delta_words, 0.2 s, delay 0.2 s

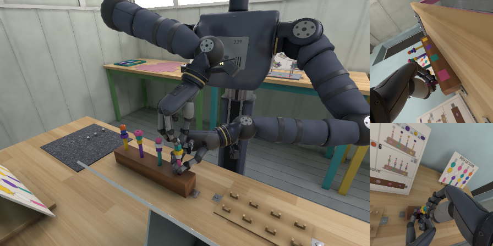R -24 257 418, 1 100 -7, -86 -2 -51, 4, tips 15 37 124, 24 56 126, 6 55 125, -10 41 57, -21 40 52. L -25 342 408, -54 26 -80, 83 0 -55, 0, tips 14 -41 123, 24 -54 126, 6 -50 124, -10 -43 56, -22 -42 51. Base. Camera 407, -1 46 89, 100 3 0

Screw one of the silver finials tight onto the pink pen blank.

R right 1 up 1 tipaway 1 cw 48 tipright 3 close 4t502513495i498492497m500495498r499501499l500501499 L right 3 away 8 tipaway 0t504468483i493526486m499507496r500500500l500500500 B500500500
